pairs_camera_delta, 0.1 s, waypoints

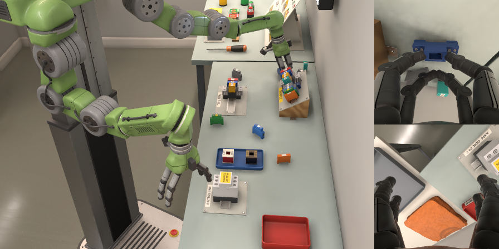R -5 180 1312, 7 79 61, 79 -42 45, 126, tips 18 -74 147, 18 74 147, -18 74 147, -18 -74 147. L 449 -259 2068, 34 72 61, -12 -61 79, 27, tips 18 19 146, 18 -24 146, -18 -4 146, -18 5 146. Base. Camera 1142, -7 -79 -62

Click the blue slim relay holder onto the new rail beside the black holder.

R: position x=+0 y=+0 z=+0 rotation rx=+0.0 ry=-0.2 rz=-0.3 index index_x=+0 index_y=+0 index_z=+0 ring ring_x=+0 ring_y=+0 ring_z=+0 | L: position x=-7 y=-3 z=-10 grip=-15 thumb thumb_x=+0 thumb_y=-29 thumb_z=-15 index index_x=+0 index_y=+42 index_z=-24 middle middle_x=+0 middle_y=+41 middle_z=-32 ring ring_x=+0 ring_y=-40 ring_z=-32 | base forward=+0 left=+0 turn_left=+0.0
